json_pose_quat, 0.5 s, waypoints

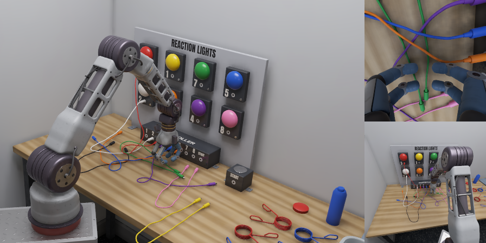R 647 -438 25, 0 -1 -100, 46 -89 1, 23, tips 18 -19 131, 18 19 130, -18 19 130, -18 -19 131. Base. Camera -925 -73 893, 89 -24 -39, -23 -97 8
{"arm": {"position": [0.647, -0.438, 0.025], "rotation": [0.004, 0.972, 0.235, 0.001], "gripper": 0.023, "thumb": [0.018, -0.019, 0.131], "index": [0.018, 0.019, 0.130], "middle": [-0.018, 0.019, 0.130], "ring": [-0.018, -0.019, 0.131]}, "base": [0.000, 0.000, 0.000]}

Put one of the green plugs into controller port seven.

{"arm": {"position": [0.612, -0.456, 0.013], "rotation": [-0.009, 0.973, 0.223, 0.062], "thumb": [0.018, -0.019, 0.130], "middle": [-0.018, 0.020, 0.131]}}
